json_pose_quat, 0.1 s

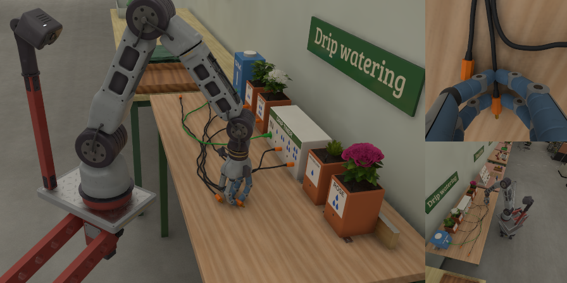R 464 -383 15, 1 3 -100, 93 -37 0, 0, tips 19 -7 147, 18 6 148, -18 12 146, -18 -12 146. Base. Camera -491 -859 777, 76 45 -47, 52 -85 4
{"arm": {"position": [0.464, -0.383, 0.015], "rotation": [0.011, -0.828, -0.561, -0.015], "gripper": 0.000, "thumb": [0.019, -0.007, 0.147], "index": [0.018, 0.006, 0.148], "middle": [-0.018, 0.012, 0.146], "ring": [-0.018, -0.012, 0.146]}, "base": [0.000, 0.000, 0.000]}

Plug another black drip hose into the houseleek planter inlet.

{"arm": {"position": [0.464, -0.383, 0.018], "rotation": [0.011, -0.828, -0.561, -0.014], "thumb": [0.019, 0.026, 0.125], "index": [0.018, -0.039, 0.111], "middle": [-0.018, -0.030, 0.116], "ring": [-0.018, 0.030, 0.116]}}
